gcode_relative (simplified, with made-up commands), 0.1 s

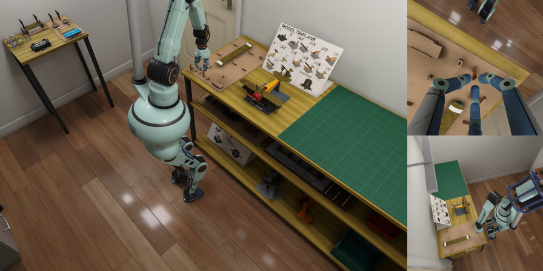R 308 205 870, 0 0 -100, -20 98 0, 16, tips 0 -16 147, 14 8 147, -14 8 147. Base. Camera -410 -1110 2016, 30 57 -77, 86 -51 -4

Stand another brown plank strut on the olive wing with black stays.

G91 G1 X0.0 Y-0.1 Z-5.4 A0.0 B0.0 C0.0 S16.6
